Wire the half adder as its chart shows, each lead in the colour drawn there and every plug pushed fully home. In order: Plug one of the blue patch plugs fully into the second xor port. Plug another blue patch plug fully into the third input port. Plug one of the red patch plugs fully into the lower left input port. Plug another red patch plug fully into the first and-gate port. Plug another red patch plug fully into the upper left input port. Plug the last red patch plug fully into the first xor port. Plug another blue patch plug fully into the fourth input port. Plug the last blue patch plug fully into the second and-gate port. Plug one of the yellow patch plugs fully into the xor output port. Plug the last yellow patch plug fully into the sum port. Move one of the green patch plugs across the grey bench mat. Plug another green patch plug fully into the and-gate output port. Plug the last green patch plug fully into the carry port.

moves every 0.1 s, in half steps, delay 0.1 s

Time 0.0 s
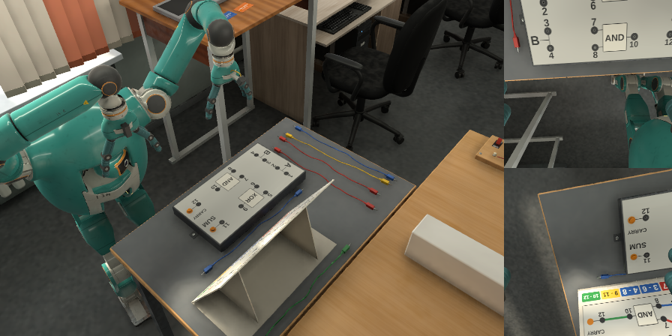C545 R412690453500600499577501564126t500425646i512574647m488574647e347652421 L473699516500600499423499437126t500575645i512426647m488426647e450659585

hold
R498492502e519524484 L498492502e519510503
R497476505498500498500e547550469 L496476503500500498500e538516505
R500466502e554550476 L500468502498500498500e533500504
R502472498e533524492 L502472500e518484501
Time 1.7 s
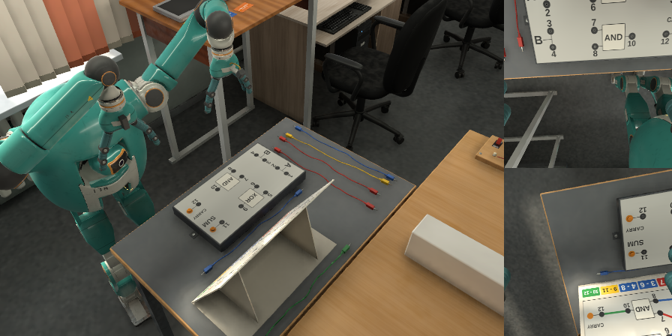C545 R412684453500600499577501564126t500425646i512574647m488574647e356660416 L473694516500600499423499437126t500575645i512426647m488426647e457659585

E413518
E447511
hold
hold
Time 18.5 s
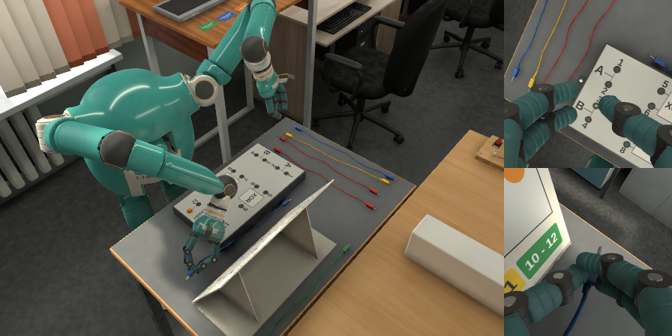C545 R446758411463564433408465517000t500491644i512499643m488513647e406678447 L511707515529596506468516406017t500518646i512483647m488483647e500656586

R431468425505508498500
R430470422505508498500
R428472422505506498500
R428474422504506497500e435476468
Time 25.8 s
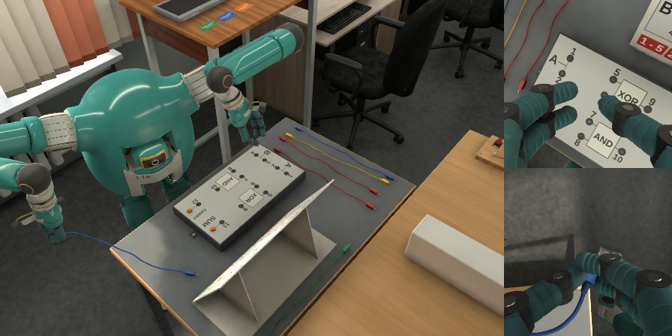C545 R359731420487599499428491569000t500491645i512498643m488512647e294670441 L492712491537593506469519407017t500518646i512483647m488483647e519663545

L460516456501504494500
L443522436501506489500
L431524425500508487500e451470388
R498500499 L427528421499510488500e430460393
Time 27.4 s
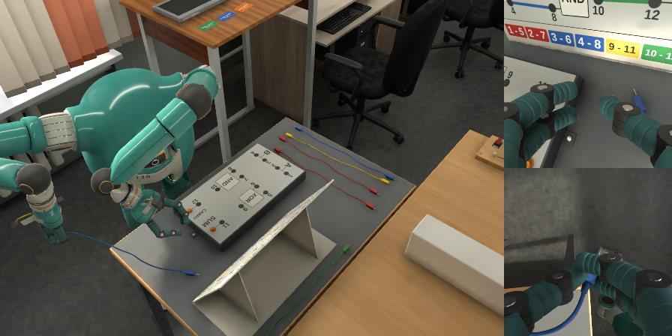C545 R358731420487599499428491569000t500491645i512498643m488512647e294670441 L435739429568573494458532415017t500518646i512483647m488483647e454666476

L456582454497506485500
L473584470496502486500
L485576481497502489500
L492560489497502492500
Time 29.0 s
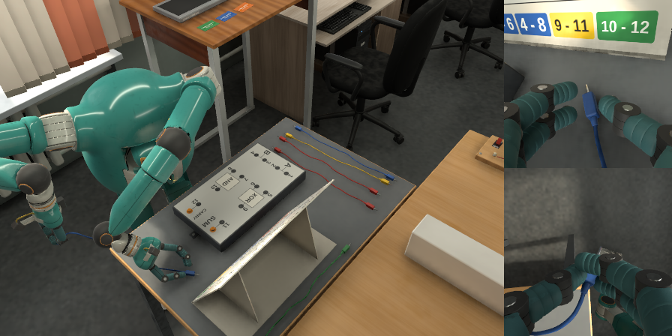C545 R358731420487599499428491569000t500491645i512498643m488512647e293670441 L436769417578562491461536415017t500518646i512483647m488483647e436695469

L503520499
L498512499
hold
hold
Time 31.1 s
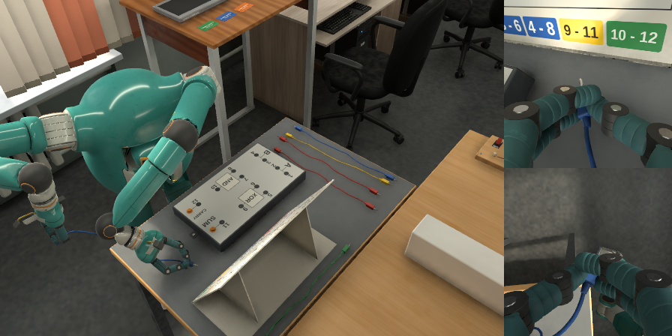C545 R361731421489599499428492569000t500491645i512498643m488512647e295669440 L438761419572569493460533415000t500508644i512502643m488488648e445686469

R589504545507492488500 L528420562504484531500t500484491i500506496m500522489
R595506548506492485500t500510496i500497499m500481491e564466477 L539438572502484530500t500481489i500508495m500524488e604430548
R594506549506492485500t500513494i500495497m500479489e568466479 L547456582502484530500t500479488i500510494m500527486
R594504549507490486500t500516492i500493496m500477488e572472479 L555468588501482532500t500477486i500511493m500529484
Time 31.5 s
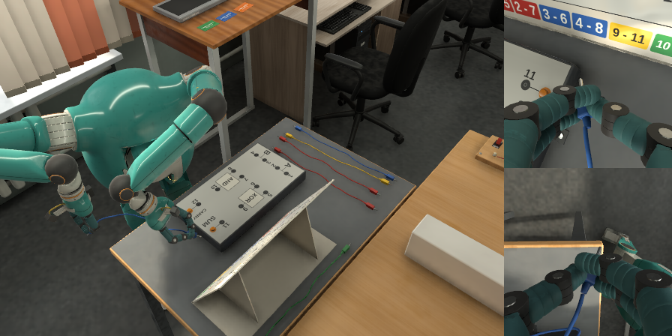C545 R380733431497600503423496564000t500491645i512498643m488511647e307663435 L443745433554584501462525411000t500507644i512502642m488488648e466668477

R596506549508490484500t500519491i500491495m500475487e574480480 L559476590501482532500i500511494
R596506549508492484500t500521489i500490494m500473485e576486481 L561486591499484531500
R595504548507492486500t500524487i500488493m500471484e578486485 L559488590498484530500
R595504548507490486500t500523487i500489493m500471483e582490487 L559492590498484529500
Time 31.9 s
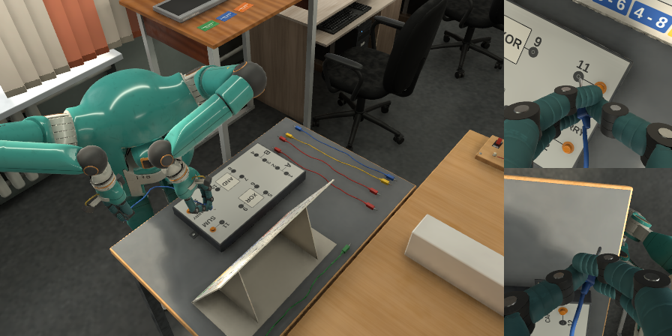C545 R401734443507599509418501558000t500491645i512496642m488511646e324658430 L455739452532595505468516407000t500507643i512503641m488488647e493661495

R595506548507490486500t500523487e581496488 L562496589498484529500
R595506548508492484500e581500493 L562498589498486530500
R595508548510492485500e581508493 L562500589496486529500
R595506548509492487500e582512495 L560502588495486527500
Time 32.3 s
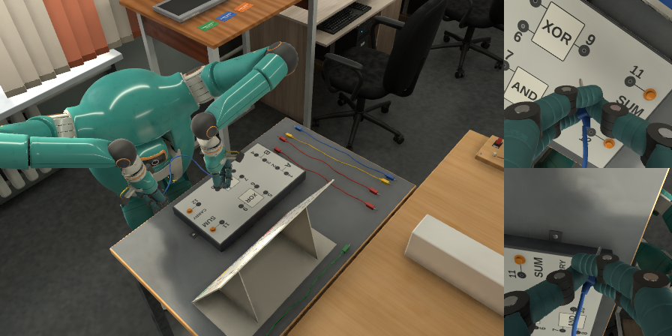C545 R423735454517597515415506552000t500492645i512495642m488511646e343656428 L468738472509599505476507403000t500507643i512503642m488488647e515664522

R595508548509492487500e583514501 L559502590495486527500
R595508548509490487500t500520489i500491495m500473485e582520503 L561502591494486529500
R595508548509490487500t500523487i500489493m500471483e579522505 L561504591492486528500
R595508548509492487500 L559504590490484527500t500478487m500530483
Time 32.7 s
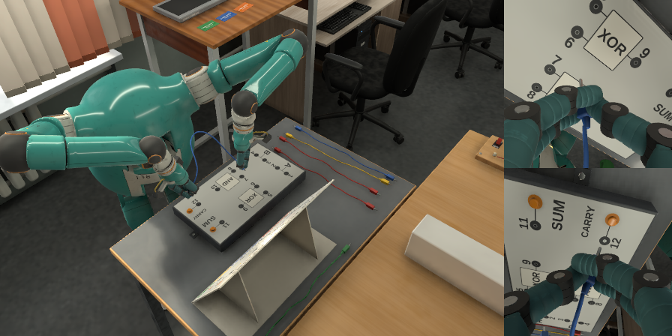C545 R444737465524594524412511546000t500492645i512495642m488511646e362659428 L481738492487599500486498401000t500507643i512503642m488488647e524674559

R595510548509492487500 L557506589490484527500t500481489i500508495m500528485
R595510548509490487500 L559506590490486528500t500482491i500507496e440562636
R595510548510490485500 L557508589490486528500t500486493i500504498m500524488e433562618
R594514549512492486500 L554512587488484527500t500483492i500506497m500526487
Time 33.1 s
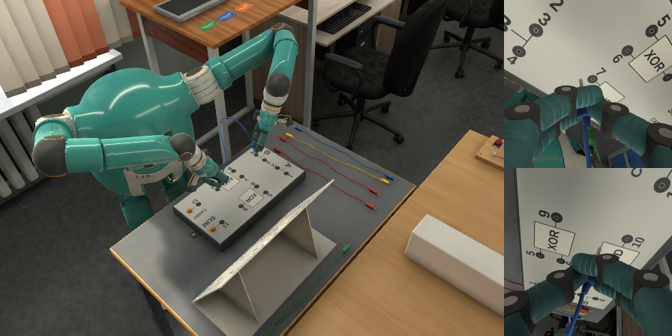C545 R465738476530590532410516541000t500492645i512495642m488511646e380667430 L494739512467594489499488401000t500507644i512503642m488488647e514687593

R590518548511492488500 L544518575486486527500t500480489i500508495m500528485
R565536539511494488500 L515538540488490523500i500508495m500527485
R539552529511496488500 L489552503491494518500t500483492i500506497m500526487
R518550516507498490500 L483550489493496512500t500489495i500502499m500521490e497486501
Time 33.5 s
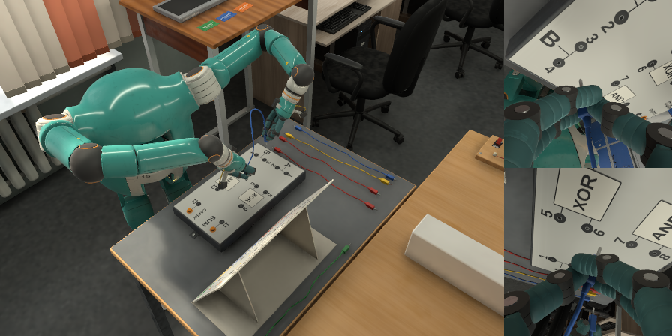C545 R484743487536583542409520537000t500492645i512495642m488511646e395678435 L502743527451584475513479403000t500507644i512503642m488488647e501696610

R510538507506500492500t500518491i500493496m500474486 L487538491495498509500e503476495
R504520505t500512495i500497499m500478489 L493520496t500490495i500501499e503484495
R501508503t500508497i500501500m500482491 Lt500492496i500501500m500519491
hold
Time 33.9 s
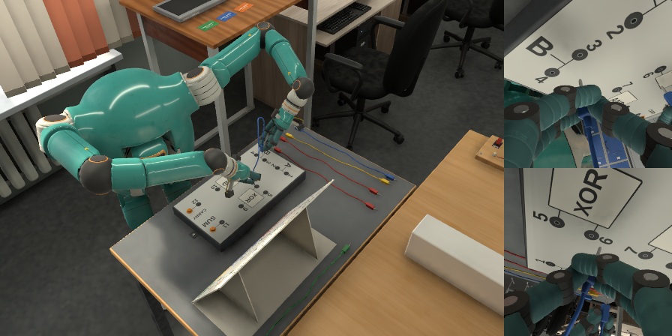C545 R487752489540579547410523537000t500491645i512496642m488511646e397686434 L499752525445579472516477404000t500508645i512502642m488488647e501693609

Li500501500
hold
hold
hold
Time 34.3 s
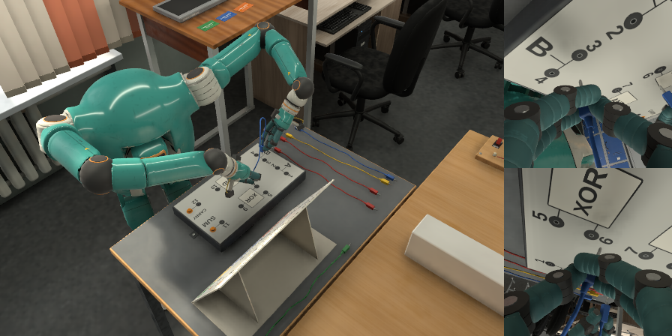C545 R487752490540579546410524537000t500490645i512497642m488511646e397686434 L499752525446579472516477404000t500509645i512502643m488489647e501693609

R511508501495500493500 L508514497
R519516503487500486500 L514526494
R513518505487500486500 L509528496
R503514504491500491500 L503524499e506490492
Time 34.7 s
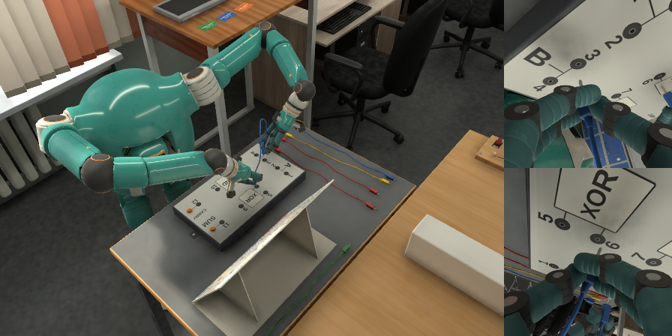C545 R489753490544579543412530536000t500490645i512497642m488511646e398685435 L501755524445579472516477404000t500509645i512502643m488489647e502693608

R498510504496500495500 L500516500e504486493
R499508502 L500510500e503488495
R500510500 L500508500e502492496
R500510500 L500508500
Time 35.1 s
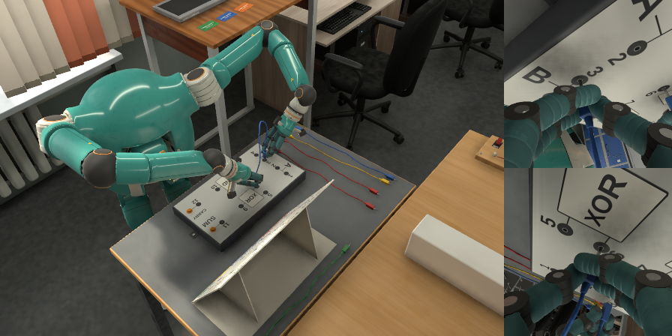C545 R490756490548579540413535535000t500490645i512497642m488511646e399683436 L501759524446579472516477404000t500509645i512502643m488489647e503691606

L500508500t500489495i500502499m500519491
Rt500513494i500496498m500481491 Lt500485494i500504498m500521490
Rt500516492i500494497m500479490 Lt500482492i500506497m500523489
Rt500519490i500492496m500477488 Lt500480490i500507496m500525488
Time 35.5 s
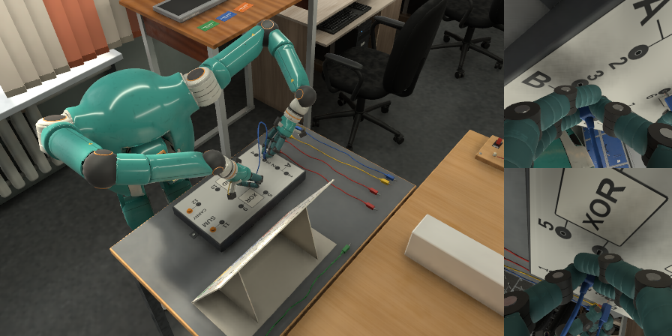C545 R490757490548578540413535535000t500490645i512497642m488511646e399684436 L501759524446579472516477404000t500509645i512502642m488489647e504690606

Rt500522488i500491495m500475487 Lt500478487i500509494m500527485
Rt500525485i500489493m500472484 Lt500475486i500511493m500529484
R500506500 L497504501t500476486
R499510502t500524486 L497506501i500510494
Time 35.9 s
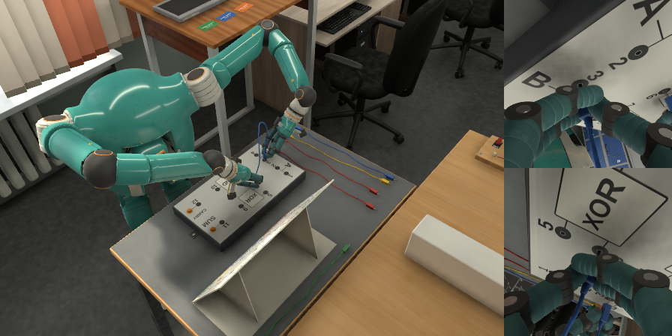C545 R490757490548578540413535535000t500491645i512495642m488511646e399684436 L501759524446579472516477404000t500508644i512504641m488489647e504690606

R501516503 L497512501
R501520503 L497516501
R499520502 L499518502500500500500
R498522499 L501520503
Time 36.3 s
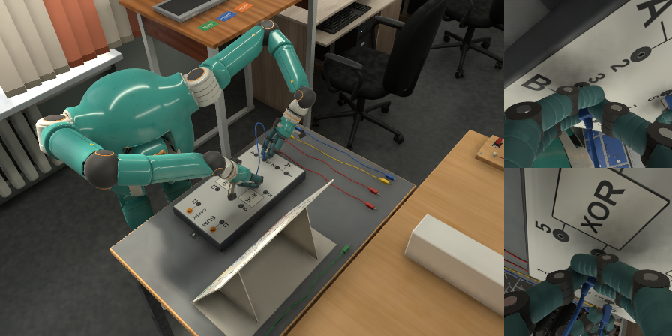C545 R490758491548578540413536535000t500491645i512495641m488511646e399685437 L501761524446579471516477404000t500508644i512504641m488489647e504690606

R498524499 L502522501e506490492
R501524498 L500520500e507486490
R500520500 L500520500t500474483m500526487e506490492
R500520500 L502520501
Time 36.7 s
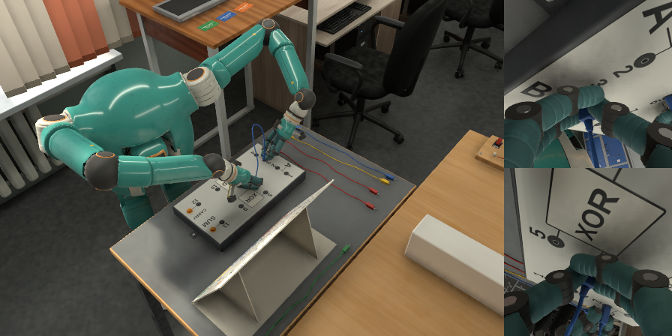C545 R490760491548578540413536535000t500491645i512495641m488510645e400686437 L500762524445579471516476404000t500508644i512504641m488489646e505688605

R500518500t500525486m500474486 L502514501
R501514498t500527483m500477490 L502510501
R501512498 L501508503
hold
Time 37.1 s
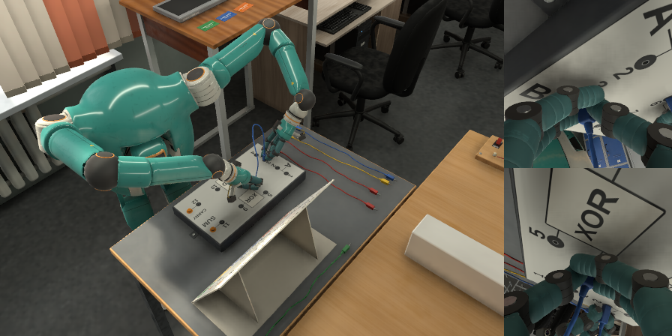C545 R490760491548578540413536535000t500491645i512494641m488510645e399686436 L500763524445579471516476404000t500507643i512504641m488488647e505688604

hold
R500508500t500517492i500494497m500485494 L501506503t500484492i500506497m500517494
R500506500t500503499i500499499m500497499 L503502504t500497499i500501499m500503499
R500504500t500499500i500501500m500501500 Lt500501500i500499500m500499500
Rt500498500i500503500m500502500 Lt500502499i500497500m500498499
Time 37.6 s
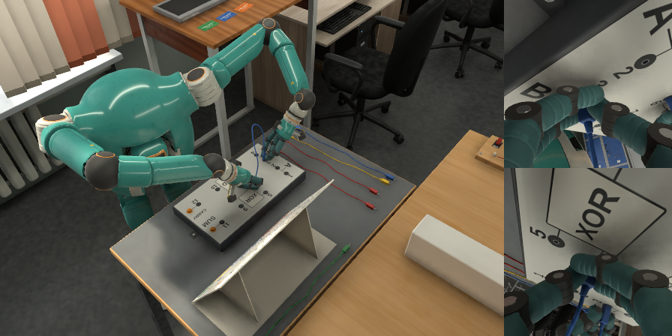C545 R490760491548578540413535535000t500491645i512495641m488511646e399685437 L501763524445579471516477404000t500508644i512504641m488488647e505688604

Rt500497500i500504500m500503500 L500502500t500503499i500496500m500497499
Rt500495500i500510502m500505500 Lt500505500i500490502m500495500
Ri500515504m500506500 L500500500t500505501i500486504m500495500
R499498497t500496500i500515504m500504500 L504496502t500504501i500486504m500498500
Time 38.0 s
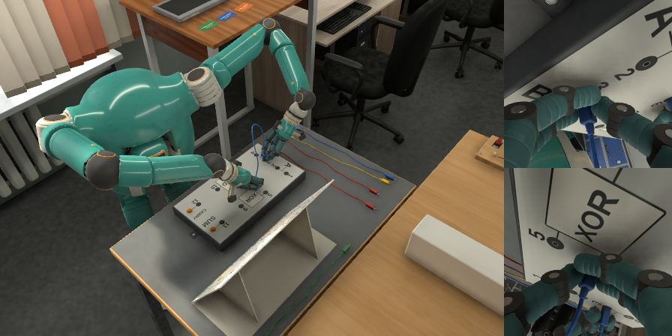C545 R490761491547579540413535535003t500487645i512499642m488515646e400685437 L501763524445579472516477404003t500512644i512500641m488484647e505688605

R487482486501500503500i500511503m500500501 L517480511t500503501i500487504m500501500
R474460477501500507500i500507502m500498500 L531460519502496496500i500488504
R475430482496500512500i500504501m500498500 L528430515506492489500t500502501i500494502
R481410492492500516500 L520406508510488485500i500498501e472498524
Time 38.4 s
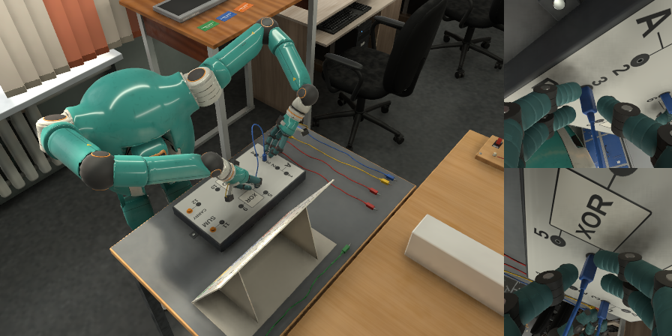C545 R487756488546580540412533535015t500483645i512514646m488518647e396683435 L505758526447580471517477404015t500516645i512485646m488483647e503687607

R487400500490500519500 L513398505513486484500i500501500e480500517
R489400503491500522500 L511396501513484484500
R491398504489502521500 L510394498513484484500
R491400504490502519500i500501500 L507398499515484485500e508486489
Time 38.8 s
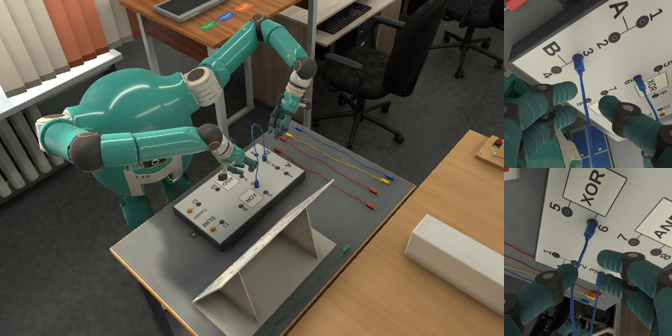C545 R483735487534588533408523533016t500483645i512516646m488517647e395669439 L509736527460588473525482405017t500517645i512483647m488483647e498686610

R493412505491500518500 L505408498514486487500e516488482
R495428504492500516500e511462544 L505422498512488490500e520488479
R498444504494502511500 L504442497508492493500
R499460502496502507500 L502460496505494494500
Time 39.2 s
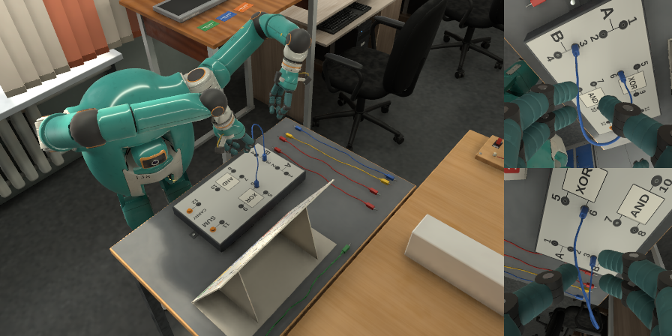C545 R481716488522594526406513533017t500483645i512516646m488517646e396659449 L510716527473594478534488407017t500518645i512484647m488483647e500683607

R498482499 L501480498
R498496499499500502500 L501494498
R500500500
hold
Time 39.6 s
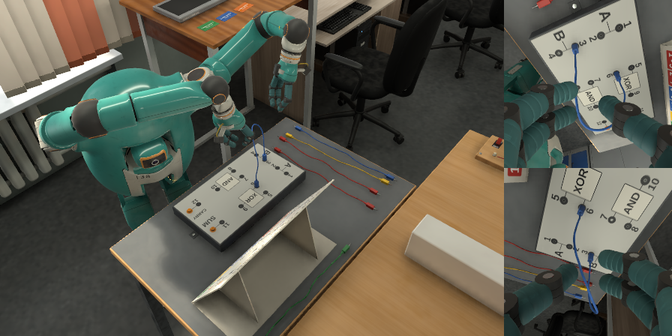C545 R480710488519595525406510533017t500483645i512517646m488517646e397657452 L511710527476595480536489407017t500518645i512484647m488483647e502682605

hold
B500503504
B500507510
B500513516
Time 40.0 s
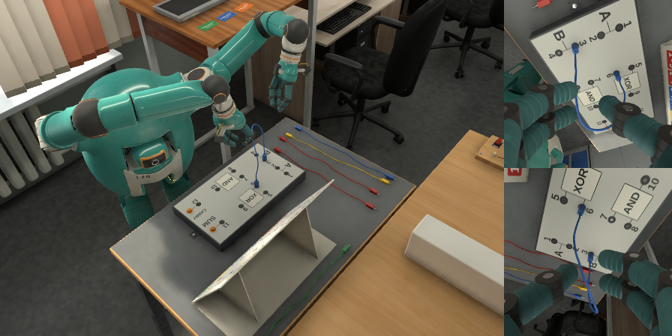C545 R481710489519595525406510533017t500483645i512517646m488517646e398657452 L511710527476595480536489407017t500518645i512484647m488483647e502682606

B501518523
B501522529
B500526534
B500530538
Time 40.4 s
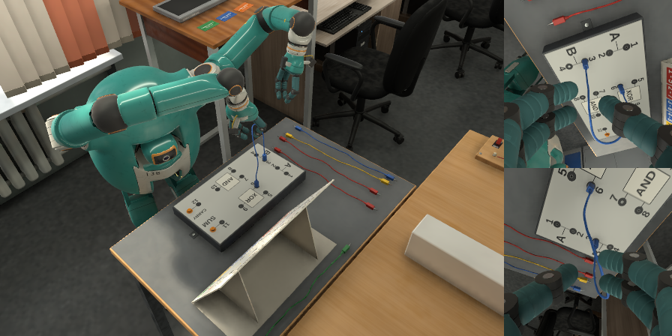C545 R490710498517595526404510526017t500483645i512517646m488517646e410657456 L518710539477595478542489410017t500518645i512484647m488483647e504682617

B500533541
B500534544
B500535546
B500536547
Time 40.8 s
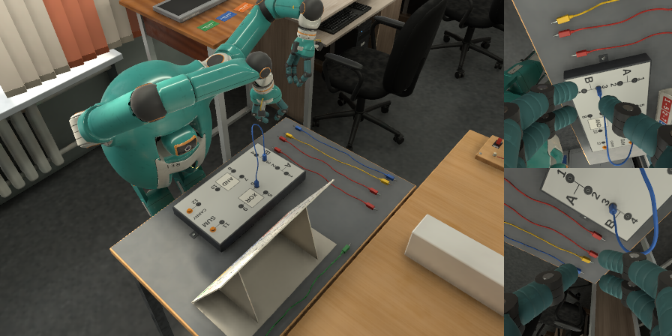C545 R507710518514595528402510514017t500483645i512517646m488517646e432657467 L529710562480595475553489416017t500518645i512484647m488483647e505682637

B500536546
B500534544
B500532542
B500529539
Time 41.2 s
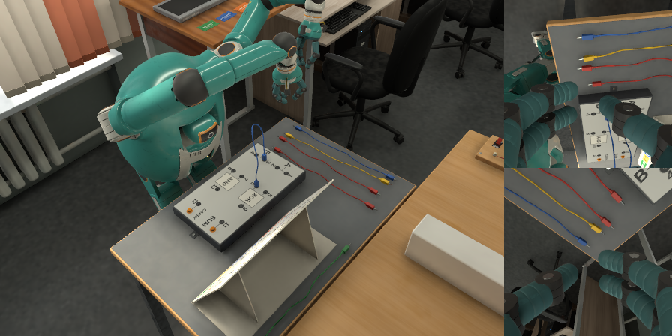C545 R522710543510595529401510500017t500483645i512517646m488517646e456657481 L538710590484595473565489425017t500518645i512484647m488483647e503682660

B500526534
B501522529
B501518523
B500513517
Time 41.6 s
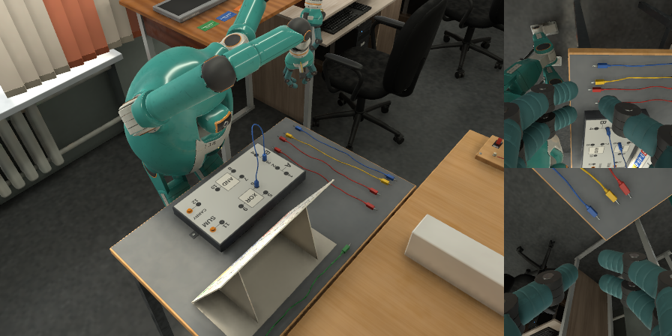C545 R531710563507595530401510489017t500483645i512517646m488517646e471657494 L541710611487595471572489432017t500518645i512484647m488483647e499682678

B500508510
hold
hold
R498500494 L498500494
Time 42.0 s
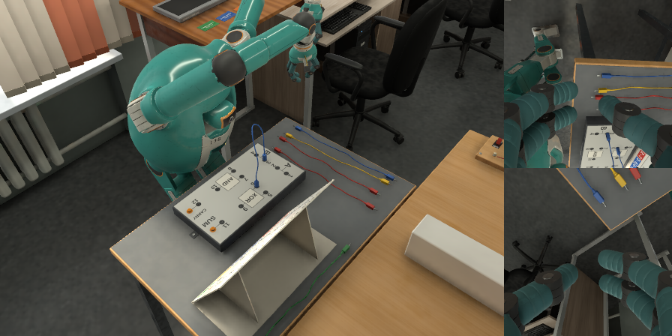C545 R533710570505595530402510486017t500483645i512517646m488517646e476657499 L542710618488595470575489435017t500518645i512484647m488483647e498682683

R493500486496496501500 L495508482506492498500
R486500473492492503500 L490518468515484497500
R479500459489488502500 L487524453521478495500
R475500449488486504500 L485526440524474496500
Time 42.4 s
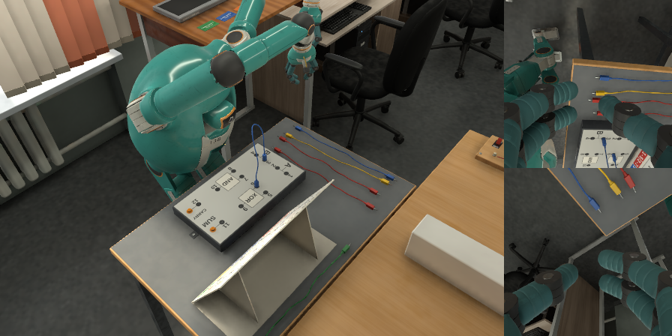C545 R531710566504596528402509483017t500483645i512517646m488517646e476656497 L541712614491596475578492438017t500518645i512484647m488483647e500680682

R474500448486486505500 L484528438525472497500
R474500448485486503500 L485530440525472497500
R474500448485486503500 L485530440523472499500
R474500448487486502500 L484530438523472501500
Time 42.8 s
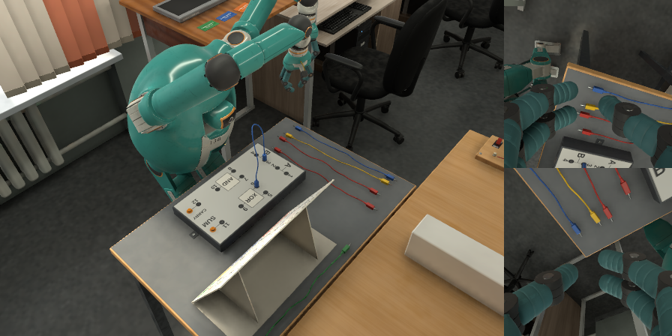C545 R526710555500598518404505472017t500483645i512517646m488517646e472654491 L538718601497600493589500455017t500518645i512484647m488483647e515677674

R474500448487486502500 L486530437524472503500
R474500448485486503500 L486530437525470505500e603520400
R473500450486486500500e476484480 L486530437525470505500e590518394
R470500450486486500500 L487530439525472505500e573516394
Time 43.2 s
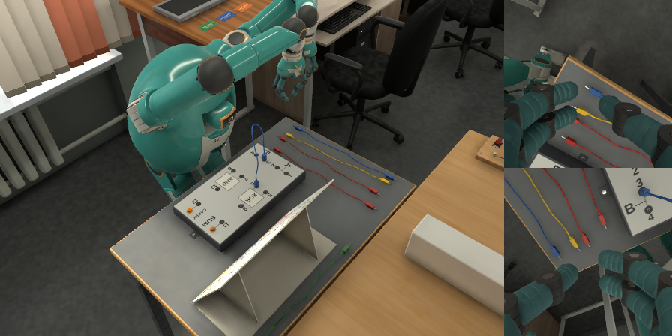C545 R520710543497600507408500461017t500483645i512517646m488517646e469652485 L534725587494599510597508475017t500518645i512484647m488483647e538680655

R472500449486486500500 L487530439523472509500e558518397
R474502448486486500500 L486532437523472509500
R472500449486486500500 L487532436521472510500
R472502449486486500500 L487532439521472512500e523508414
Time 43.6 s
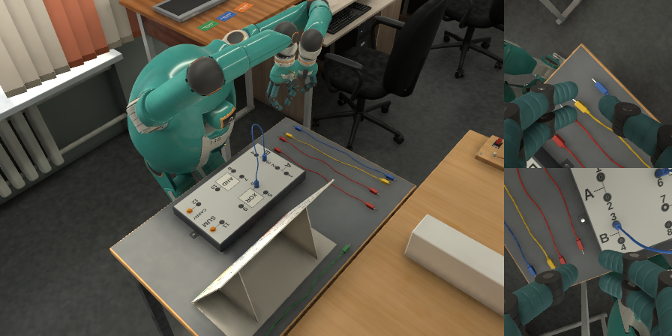C545 R514711531497600496413496452017t500483645i512517646m488517646e463649479 L530732574485595527599516499017t500518645i512484647m488483647e552684632

R472500449484486499500 L487532439521472512500e516506421
R470500450486486497500 L487534439521472512500e513518420
R470500450486486497500 L488536440520474515500
R472504449487486499500 L490538439519474516500
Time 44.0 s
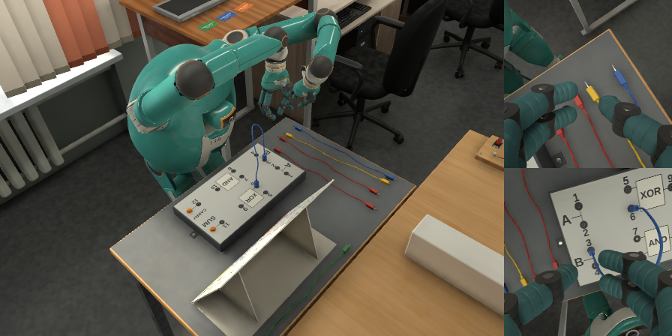C545 R507710519500599485418491443017t500483645i512517646m488517646e456647473 L527739560469587538594523523017t500518645i512484647m488483647e556688613

R472500449486486497500 L490536439517472517500
R472500449486486497500 L488538440517472517500
R472502449486486497500 L488542440515474519500
R472502449486486497500e460496474 L489546442514474520500
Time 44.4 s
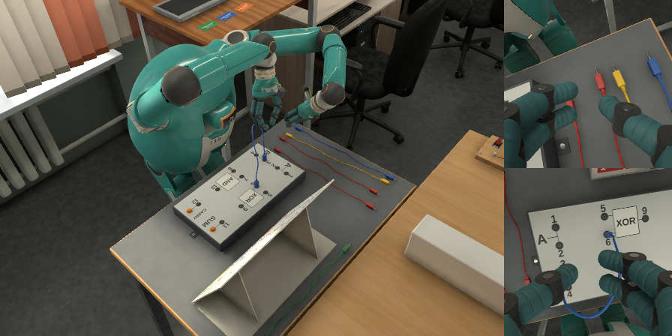C545 R501711508504597475425487436017t500483645i512517646m488517646e449647466 L524748547450576542584530546017t500518645i512484647m488483647e557696598

R474502455488488496500e461494478 L491552455512480518500
R478500464491490497500 L491554470510486515500
R485500474493492497500 L496550483507492510500
R489502481494494499500 L498540494503498505500
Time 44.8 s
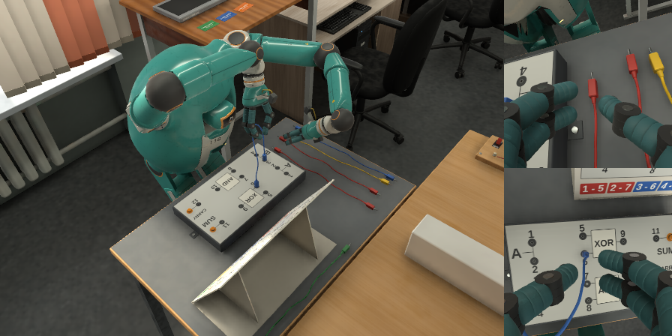C545 R496711497510594467430483430017t500483645i512517646m488517646e441647461 L521758537434564540571535561017t500518645i512484647m488483647e556706588

R495500489 L499522498
hold
hold
hold
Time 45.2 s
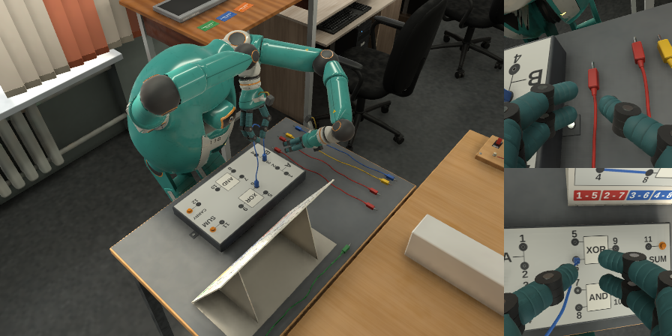C545 R494711494511593465432481429017t500483645i512517646m488517646e438647459 L521764536432561540569535563017t500518645i512484647m488483647e555710586

hold
hold
R501500502 L501500502
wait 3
L488504508
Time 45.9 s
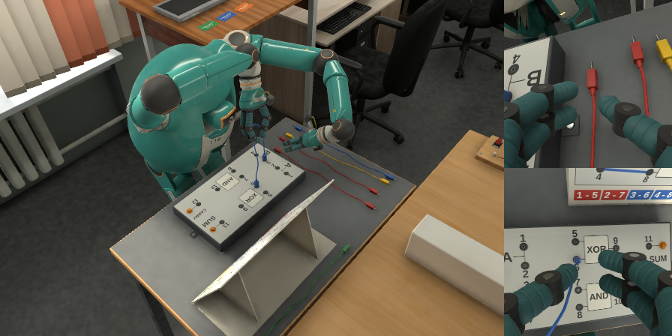C545 R495711495511593465432481429017t500483645i512517646m488517646e439647459 L521764536432562540570535562017t500518645i512484647m488483647e555710586

L476510519
L467516525501498502500
L463520528
L470524520
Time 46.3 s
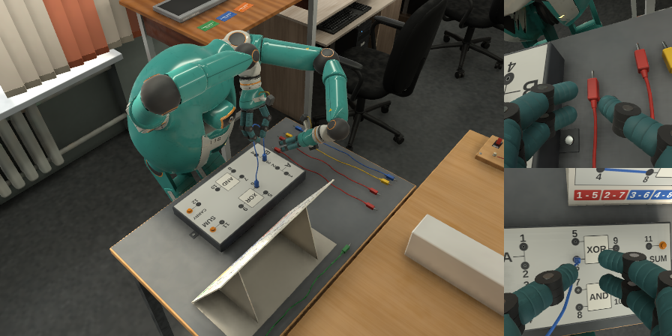C545 R495711495511593465432481429017t500483645i512517646m488517646e439647459 L516766540432561540569536563017t500518645i512484647m488483647e556711589

L480526514
L490526507
L498520501
L500512500
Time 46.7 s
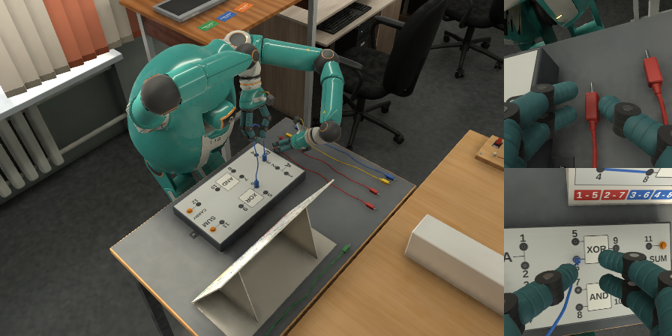C545 R495711495511593465432481429017t500483645i512517646m488517646e439647459 L511771543432561540569536563017t500518645i512484647m488483647e556714592

L500504500
hold
hold
Lt500495500i500505500m500506500
L500502500
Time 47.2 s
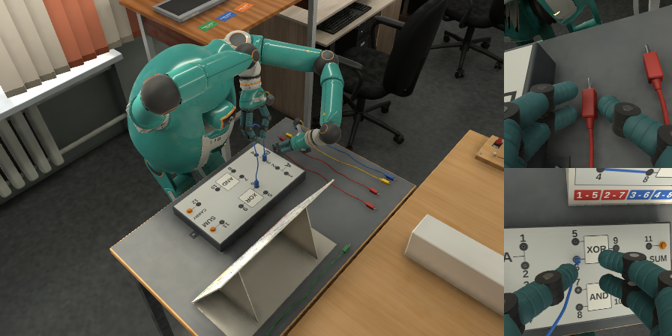C545 R495711495511593465432481429017t500483645i512517646m488517646e439647459 L511773543432561540569536563016t500517645i512484647m488484647e556715592

L500504500i500506500m500506500
Lt500495500i500506500m500506500
L499504498t500501500i500506500m500501499
Lt500501500i500506500
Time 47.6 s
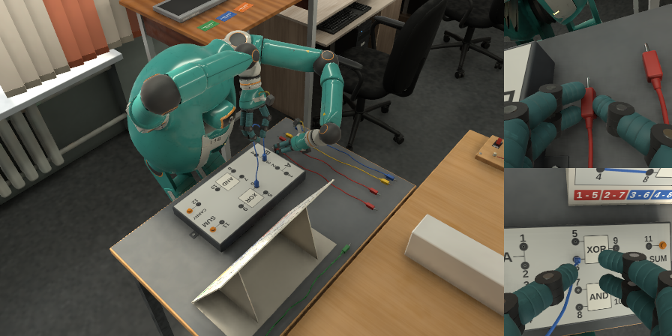C545 R495711495511593465432481429017t500483645i512517646m488517647e439647459 L511773543432561540569536563005t500512646i512491647m488488648e556715592

Lt500494498i500504498m500508497
Lt500483493i500511494m500516494
Lt500473485i500517489m500524489
L500500500t500473483i500517490m500526487
